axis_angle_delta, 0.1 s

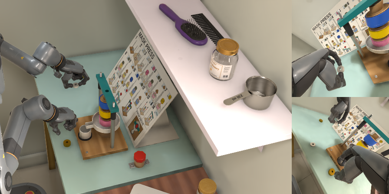R 307 -39 81, 0 0 -100, 91 42 0, 29, tips 16 24 123, 26 70 125, 6 69 124, -13 40 67. L 396 143 124, 0 0 -100, -97 -25 0, 9, tips 17 -28 108, 25 -64 108, 6 -44 68, -13 -41 61. Base. Camera 139 -1202 1350, 29 67 -68, 94 -32 8

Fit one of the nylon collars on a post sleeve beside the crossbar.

right position: 0.0 0.0 0.0; gripper: 2.9; thumb: 0.0 0.1 0.0; index: 0.0 0.0 0.0; middle: 0.0 0.0 0.0; ring: 0.0 0.1 0.0
left position: 2.3 -1.3 4.7; rotation: 0.02 -0.01 -1.00 2.5; gripper: 0.7; thumb: 0.0 -0.2 -0.1; index: 0.0 0.2 -0.1; middle: 0.0 0.0 -0.1; ring: 0.0 0.0 0.0
base: 0.0 0.0 0.0
